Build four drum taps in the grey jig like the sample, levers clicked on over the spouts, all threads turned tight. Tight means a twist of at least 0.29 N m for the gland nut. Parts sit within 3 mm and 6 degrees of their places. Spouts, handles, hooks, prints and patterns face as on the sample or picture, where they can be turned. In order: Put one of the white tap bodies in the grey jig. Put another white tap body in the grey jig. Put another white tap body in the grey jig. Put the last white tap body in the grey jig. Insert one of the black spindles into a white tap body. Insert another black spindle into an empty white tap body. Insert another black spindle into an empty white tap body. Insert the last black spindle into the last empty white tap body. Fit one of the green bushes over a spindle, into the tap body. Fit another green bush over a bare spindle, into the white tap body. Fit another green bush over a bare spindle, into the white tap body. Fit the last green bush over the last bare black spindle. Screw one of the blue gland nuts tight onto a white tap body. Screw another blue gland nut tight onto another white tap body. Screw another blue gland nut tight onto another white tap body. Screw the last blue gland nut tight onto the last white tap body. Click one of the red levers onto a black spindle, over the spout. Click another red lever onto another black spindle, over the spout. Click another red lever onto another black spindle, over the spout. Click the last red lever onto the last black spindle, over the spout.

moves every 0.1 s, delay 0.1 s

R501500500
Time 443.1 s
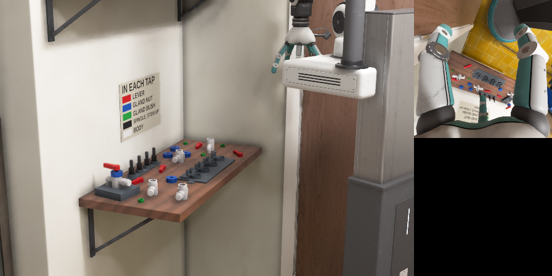C515 R578584800500600500426500433158t500410647i585472647m553573647r447573647l415472647e605449734

B502500505
B506500518
B511501535
B516502550
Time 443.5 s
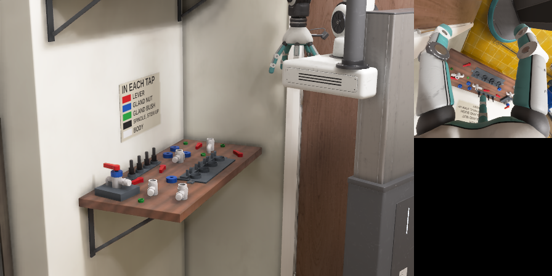C515 R575584800500600500428500430158t500410647i585472647m553573647r447573647l415472647e603449734

B520502561
B521502566
B521502565
B519502559
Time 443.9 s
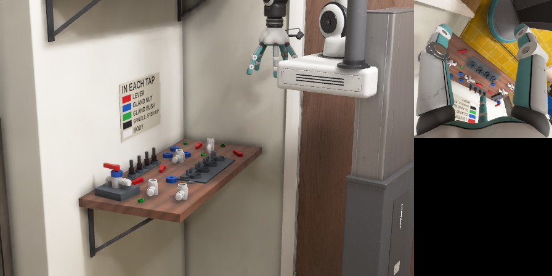C515 R553584796500600500442500418158t500410647i585472647m553573647r447573647l415472647e594449736

B515502548
B510501534
B504500516
hold
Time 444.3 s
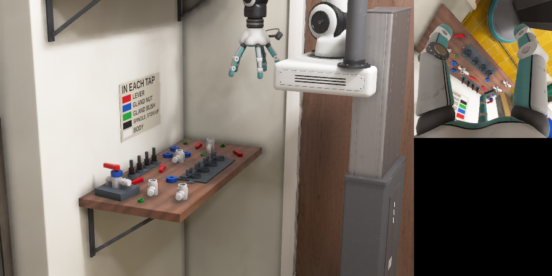C515 R538584791500600500453500412158t500410647i585472647m553573647r447573647l415472647e585449737

hold
hold
hold
hold
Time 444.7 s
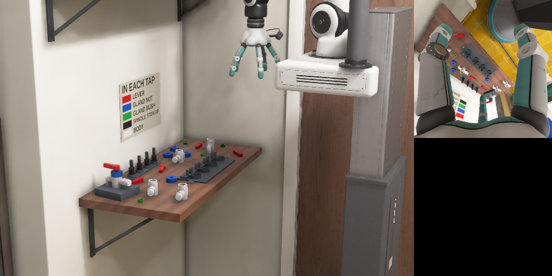C515 R538584791500600500453500412158t500410647i585472647m553573647r447573647l415472647e585449737

R501502500
R501507500e500507500
R501513500e501514499
R501518500e501520499
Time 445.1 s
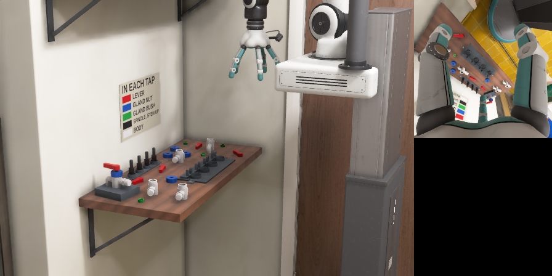C515 R538586791500600500453500412158t500410647i585472647m553573647r447573647l415472647e585450737

R501522500e499521501
R501525501e497522503
R501524501e498521503
R500521500e499521501
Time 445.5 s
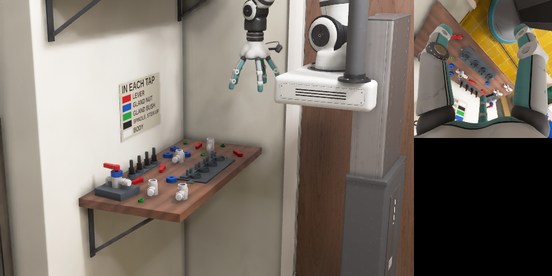C515 R538596791500600500453500412158t500410647i585472647m553573647r447573647l415472647e585458738

R501520500e500520500
R501519500e501520499
R501519500e501521499
R501520500e500521499
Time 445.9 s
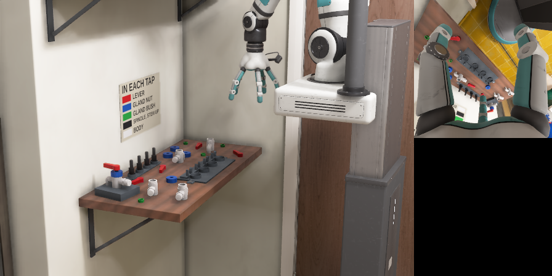C515 R538605791500600500453500412158t500410647i585472647m553573647r447573647l415472647e584467738

R501520500e500521500
R501520500e500521500
R500520500e500521500
R500520500e500521500
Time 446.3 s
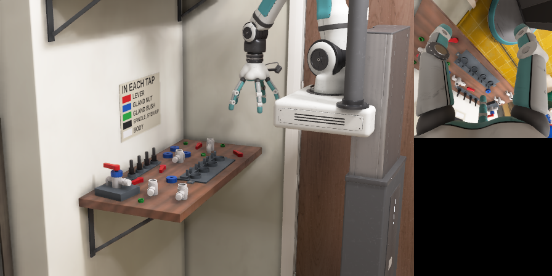C515 R538614791500600500453500412158t500410647i585472647m553573647r447573647l415472647e584476738

R501520501e500521500
R501520501e500521500
R501520500e501521499
R501518500e502521498
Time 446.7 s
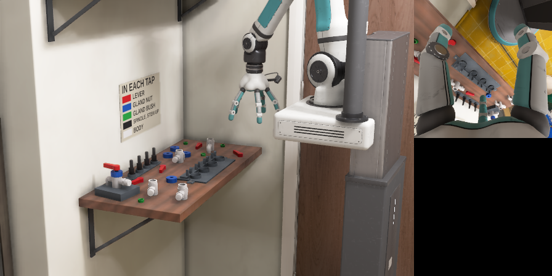C515 R538623791500600500453500412158t500410647i585472647m553573647r447573647l415472647e584486738

R501514500e504520495
R501508500e503513496
hold
hold
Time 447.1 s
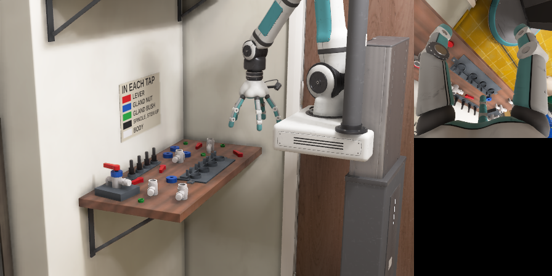C515 R538628791500600500453500412158t500410647i585472647m553573647r447573647l415472647e586493737

hold
hold
R496503506500503500500t500501500i499500500l501500500
R492505512500507500500t500504500i496501500m498497500r502497500l504501500
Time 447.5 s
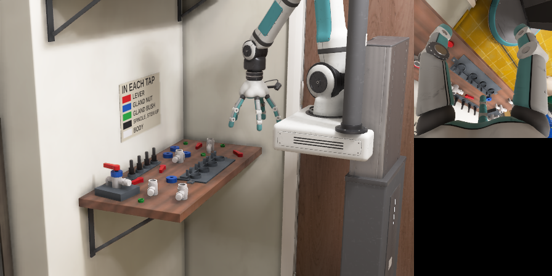C515 R538628791500600500453500412158t500410647i585472647m553573647r447573647l415472647e585493737

R488506518500512500500t500507500i493502500m496494500r504494500l507502500
R485507521500515500500t500510500i491503500m494492500r506492500l509503500
R482509524500518500500t500510500i490503500m494491500r506491500l510503500
R481510526500521500500t500509500i490504500m494491500r506491500l510504500
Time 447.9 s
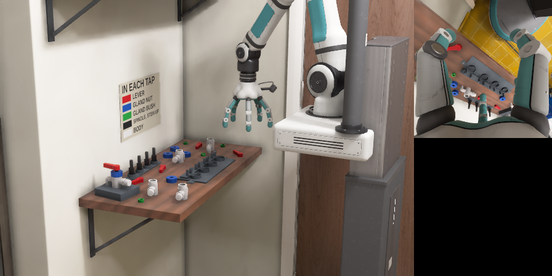C515 R532631799501600500437500422146t500419647i577475647m548566647r452566647l423475647e579495744

R481510527500524501500t500506500i490504500m494491500r506491500l510504500
R481509527501526501500t500505500i490504500m493491500r507491500l510504500
R481509527501527500500t500505500i490503500m493491500r507491500l510503500
R480510527500527500500t500506500i490503500m493491500r507491500l510503500
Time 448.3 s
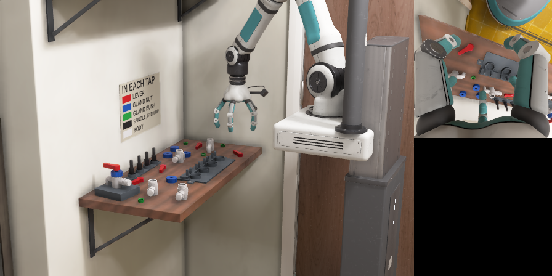C515 R524636810500600500413500450123t500428647i565479647m540555647r460555647l435479647e570500755

R481510527500527500500t500507500i489503500m493491500r507491500l511503500
R481510526501527501500t500508500i489503500m493491500r507491500l511503500
R481509526501527501500t500509500i489503500m493491500r507491500l511503500
R481509526500527500500t500509500i489504500m493491500r507491500l511504500
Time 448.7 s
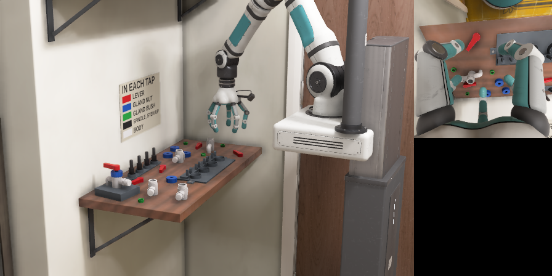C515 R515641822500600500401500489099t500437647i553483647m532544647r468544647l447483647e562506765

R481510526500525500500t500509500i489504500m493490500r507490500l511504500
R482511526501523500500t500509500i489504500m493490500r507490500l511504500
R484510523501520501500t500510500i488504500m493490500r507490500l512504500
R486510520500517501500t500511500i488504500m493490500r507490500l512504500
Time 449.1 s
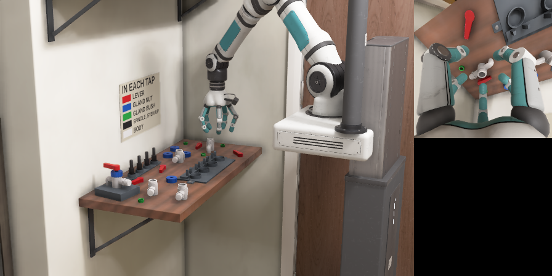C515 R506645833501600500403501525074t500448647i540487647m524533647r476533647l460487647e556514774

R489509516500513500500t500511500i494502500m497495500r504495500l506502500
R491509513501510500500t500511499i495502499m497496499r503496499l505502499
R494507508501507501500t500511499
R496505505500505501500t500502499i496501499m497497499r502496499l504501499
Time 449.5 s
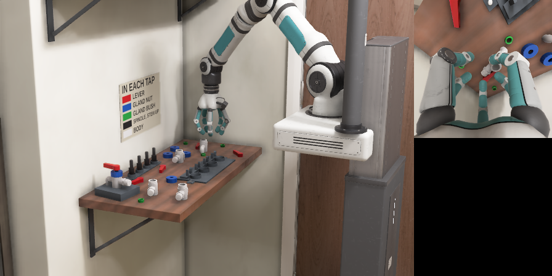C515 R501650840500600500410500543053t500461647i531490647m519526647r481526647l469490647e551521779

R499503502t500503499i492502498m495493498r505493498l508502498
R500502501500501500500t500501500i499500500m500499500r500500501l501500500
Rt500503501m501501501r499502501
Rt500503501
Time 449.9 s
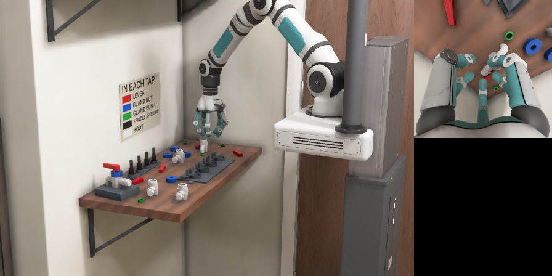C515 R500651841500600499411500546044t500465646i527491646m516522646r484523646l473491646e550523781

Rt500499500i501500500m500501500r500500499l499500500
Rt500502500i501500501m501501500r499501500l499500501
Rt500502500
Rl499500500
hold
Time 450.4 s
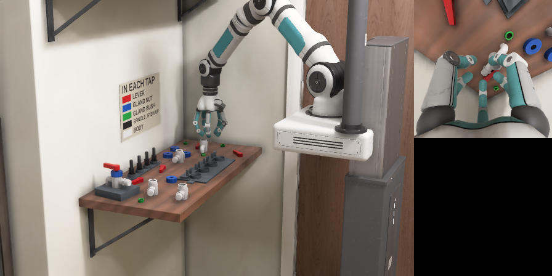C515 R500651841500600499411500546046t500468647i529491647m518525647r482525647l471491647e550523781

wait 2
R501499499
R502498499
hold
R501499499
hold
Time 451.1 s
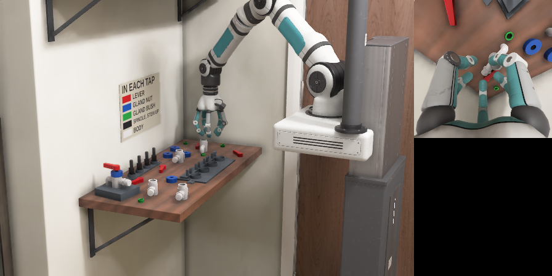C515 R501651841500600499411500546046t500469647i529491647m518525647r482525647l471491646e550523781

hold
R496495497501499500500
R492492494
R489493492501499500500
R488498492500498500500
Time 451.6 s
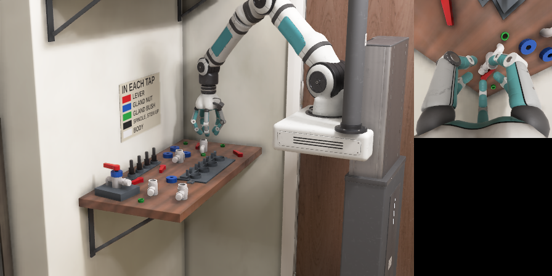C515 R498649840500600500411500545046t500469647i529491647m518525647r482525647l471491646e550522779

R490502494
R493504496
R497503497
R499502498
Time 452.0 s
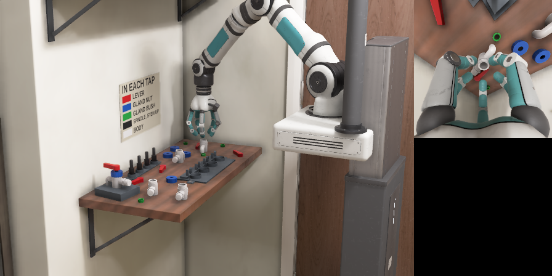C515 R494650837500600500410500544046t500469647i529491647m518525647r482525647l471491646e548523778

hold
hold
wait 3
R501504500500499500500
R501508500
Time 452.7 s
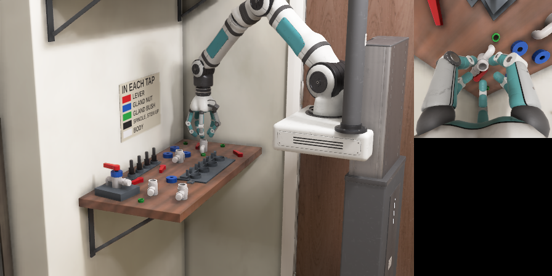C515 R494651837500600500410500544046t500469647i529491647m518525647r482525647l471491646e547524778

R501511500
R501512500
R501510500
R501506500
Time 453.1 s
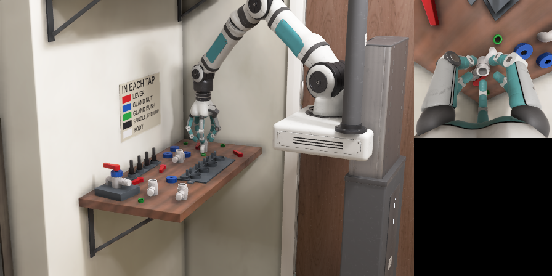C515 R494656837500600500410500543046t500469647i529491647m518525647r482525647l471491646e546526780

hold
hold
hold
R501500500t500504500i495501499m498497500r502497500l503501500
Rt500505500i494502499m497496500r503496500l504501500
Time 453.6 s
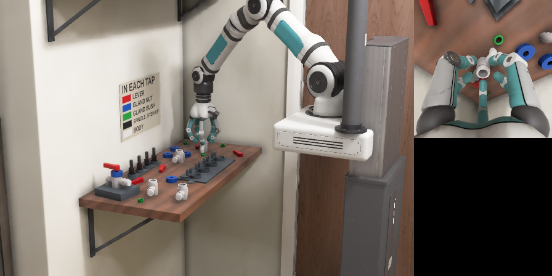C515 R494657837500600500410500543046t500469647i529491647m518525647r482525647l471491646e545527781

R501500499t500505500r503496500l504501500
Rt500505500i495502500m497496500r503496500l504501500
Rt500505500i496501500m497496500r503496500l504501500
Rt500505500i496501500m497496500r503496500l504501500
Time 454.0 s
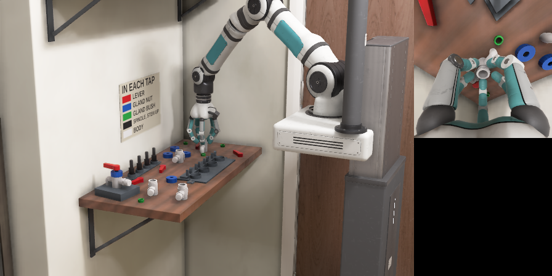C515 R494658837500600500410500543035t500475647i523493646m515521647r485521647l475492646e545527781

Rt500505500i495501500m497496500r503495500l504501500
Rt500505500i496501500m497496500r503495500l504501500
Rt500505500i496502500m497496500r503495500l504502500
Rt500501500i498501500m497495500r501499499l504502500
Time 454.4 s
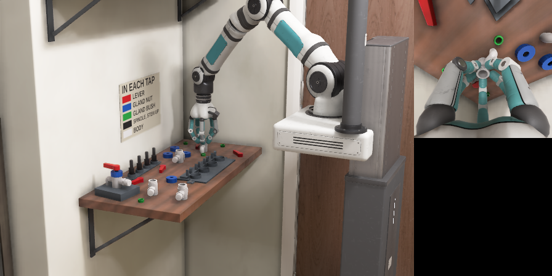C515 R494658837500600500410500543024t500481647i519494647m512516647r488516647l479493647e545527781

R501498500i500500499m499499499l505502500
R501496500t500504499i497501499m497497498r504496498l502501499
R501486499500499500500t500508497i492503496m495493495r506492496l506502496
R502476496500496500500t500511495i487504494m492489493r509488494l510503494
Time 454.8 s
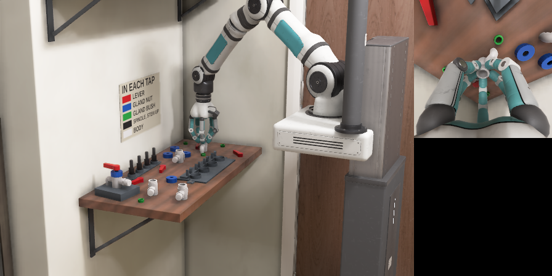C515 R494656837500600500410500543023t500481648i519494647m512516647r488516647l481494647e546527780

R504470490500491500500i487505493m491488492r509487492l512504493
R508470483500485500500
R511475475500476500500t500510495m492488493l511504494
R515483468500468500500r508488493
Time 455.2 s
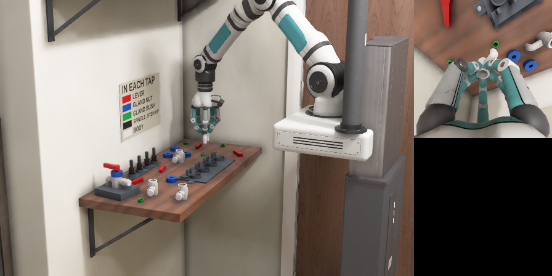C515 R496644832500600501404500526021t500483647i517494646m511515647r489516647l482494646e550519775

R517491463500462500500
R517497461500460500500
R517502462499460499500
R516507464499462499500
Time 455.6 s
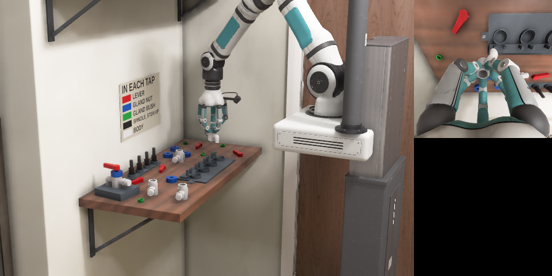C515 R503642816500600501404500471021t500483647i517494646m511515647r489515647l482494646e556509765

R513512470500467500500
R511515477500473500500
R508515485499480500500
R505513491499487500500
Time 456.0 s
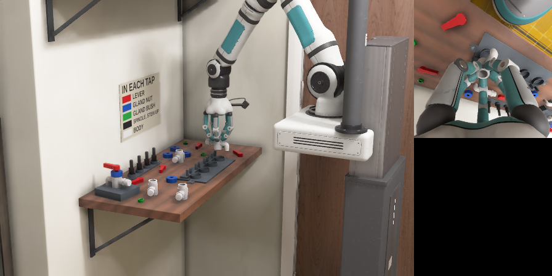C515 R508647804500600501428500431021t500483647i517494646m511515647r489515647l482494646e557506760

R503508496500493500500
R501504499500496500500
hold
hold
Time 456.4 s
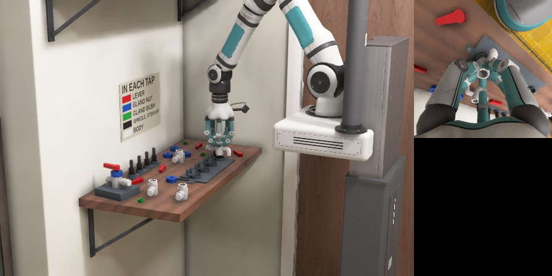C515 R509651803500600500435500424021t500483647i517494646m511515647r489515647l482494646e556507761

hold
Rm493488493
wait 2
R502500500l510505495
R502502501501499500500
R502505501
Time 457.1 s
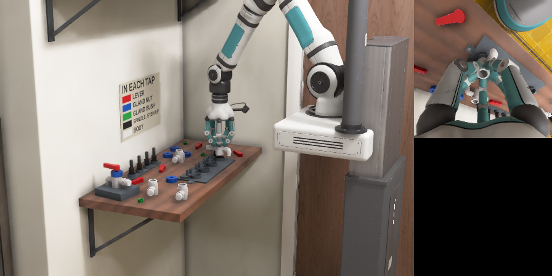C515 R509651803500600500435500424021t500483647i517494646m511515647r489516647l482494646e556508761

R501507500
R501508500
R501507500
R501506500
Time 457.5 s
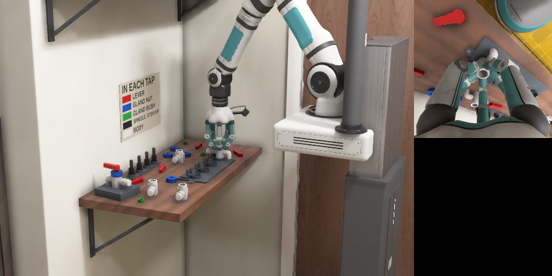C515 R509654803500600501436501423021t500483647i517494646m511515647r489516647l482494646e554509763

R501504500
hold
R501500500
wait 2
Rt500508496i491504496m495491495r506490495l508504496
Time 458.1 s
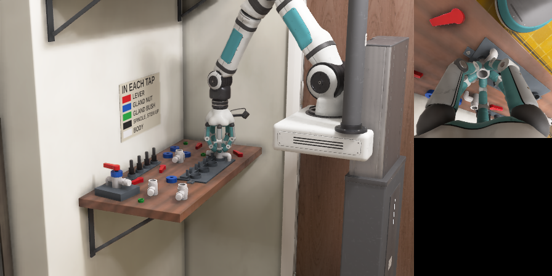C515 R509656803500600501436501423021t500483647i517494646m511515647r489516647l482494646e553510764

R501500500t500503499i497501499m498497499r502497499l503501499
Rt500499500i501500500m500501500r500501500l499500500
hold
Rt500499499m500501499r499501499
Ri501500500m501500500l499500500
Rt500497500i503499500m502502500r498502500l497499500
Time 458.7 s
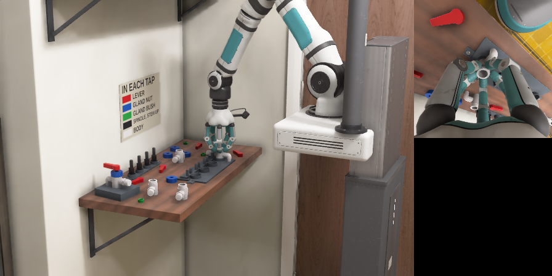C515 R509656803500600501436501423025t500481647i519494647m512517647r488517647l481494647e553510764

Rt500492500i507498500m504505500r496505500l493498500
Rt500490500i509497500m505508500r495507500l490497500
R501498500t500491500i509497500m505507500r495507500l491497500
R500495500i506498500r497504500
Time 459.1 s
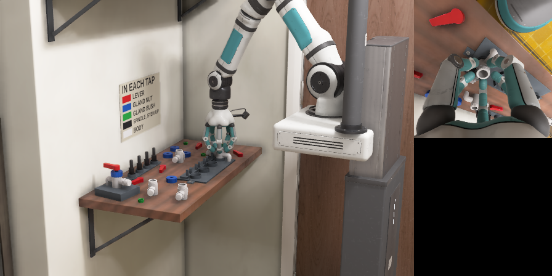C515 R509656803500600501436501423039t500472647i525492647m516522647r484522647l474492646e553510764

R494488499500497500500l498499500
R486481499500495500500
R473481498499491500500
R462485497499488500500
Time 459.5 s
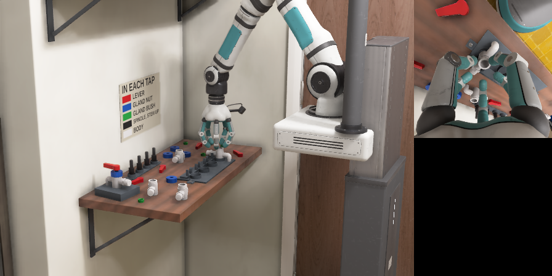C515 R505651803500600501440501420046t500469647i530490647m518525647r482525647l470490647e554509762

R454491497500485500500
R451496496500484500500
R454501496500486501500
R461504497500488501500
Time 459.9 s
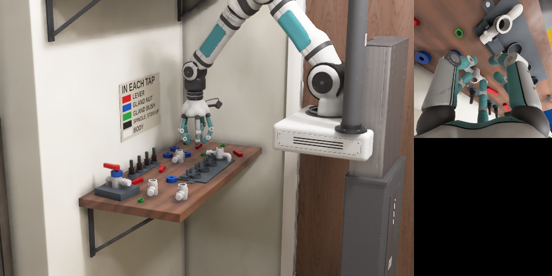C515 R484648801501600500459501409046t500469647i530490647m518525647r482525647l470490647e546513761

R472505499500491501500
R482505500500494501500
R490503500
R496502499500499500500
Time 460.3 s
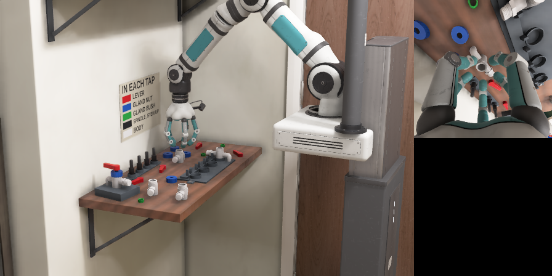C515 R473650801500600501470501405046t500469647i530490647m518525647r482525647l470490647e538519761

hold
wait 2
R501499501
hold
hold
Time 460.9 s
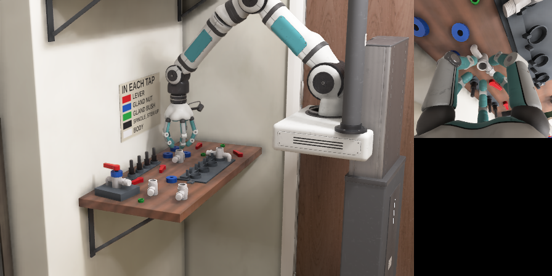C515 R472651801500600501471501404046t500469647i530490647m518525647r482525647l470490647e537520761

hold
R501504500
R501509500
R501512500
R501512500
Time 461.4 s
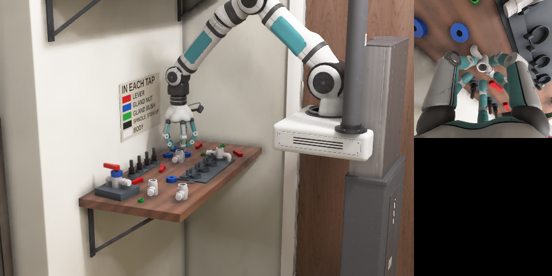C515 R472653801500600500471501404046t500469647i530490647m518525647r482525647l470490647e536521762

R501509500
R501506500
hold
hold
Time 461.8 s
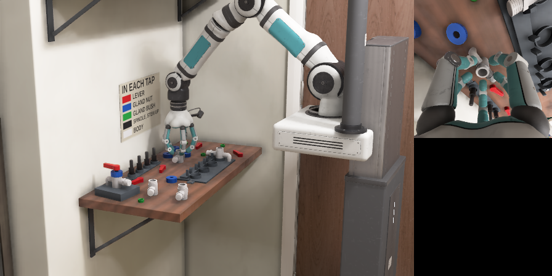C515 R472657800501600500471501404046t500469647i530490647m518525647r482525647l470490647e535523763

R501499501
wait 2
R501499500
Rt500505500i496501500m497496500r503496500l503501500
R501500500t500506500i495502500m496495500r504495500l505501500
Rt500506500i495502500
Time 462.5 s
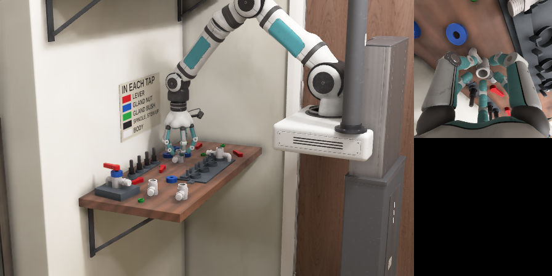C515 R472658801500600501471501404045t500470647i529490647m518525647r482524647l470490647e535524763

Rt500506500i495502500m496495500r504495500l505502500
Rt500506500i495502500m496495500r504495500l505502500
Rt500506500i495502500m496495500r504495500l505502500
Rt500506499i494502499m496494499r504494499l505502500
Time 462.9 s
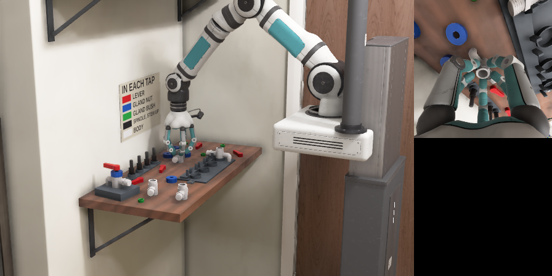C515 R472658801500600501471501404030t500478647i523493647m513519647r487519647l476492647e534524763

Rt500506499i494502499m496494499r504494499l505502500
Rt500501499i495501500m499498499r501499499l505502500
Ri500499500l505502500
R501499500t500504498i498500499m497496498r503496498l502500499
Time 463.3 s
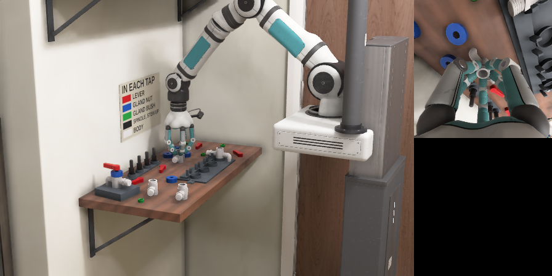C515 R472658801500600501471501404023t500481648i519494647m511516648r489516648l481494647e535524763

R501498500t500508497i493502496m494492496r506492496l506502496
R502491499500505500500t500511496i488504494m491488493r508488494l510503494
R504482499500513500500t500512495i486505493m490487492r509487492l512504493
R508475497500522501500i487504493
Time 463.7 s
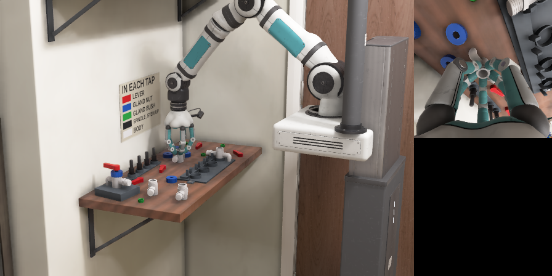C515 R472656800500600501468501405022t500481647i518494647m511515648r489515648l482494646e535523763

R514472494500529500500m491487492r510488492
R519476491500535500500
R525484488500539500500
R529491486500541500500
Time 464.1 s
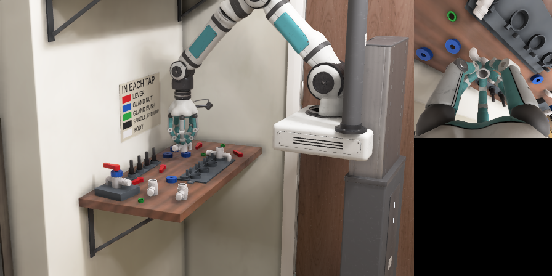C515 R477646798500600501433501426021t500482648i518495646m511515648r489515647l483494646e542515759

R531495485500542500500
R532499485499542500500
R532502485499540500500
R529505486500537500500
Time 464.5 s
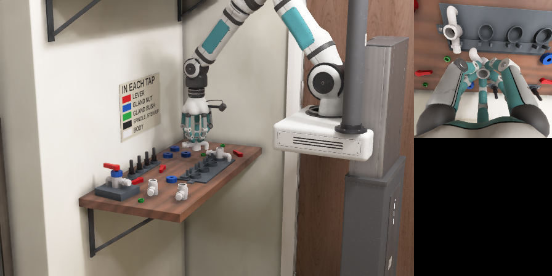C515 R490644792500600501402500479021t500482648i518495646m511515648r489515647l483495646e550508754

R525509488500532500500
R519511491500526500500
R512512494500518500500
R507509497500511500500
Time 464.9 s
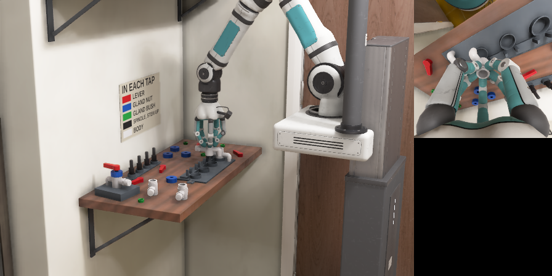C515 R500648786500600501404500527021t500482648i518495646m511515648r489515647l483495646e554505753

R504506499500506500500
R502502500500503500500
hold
hold
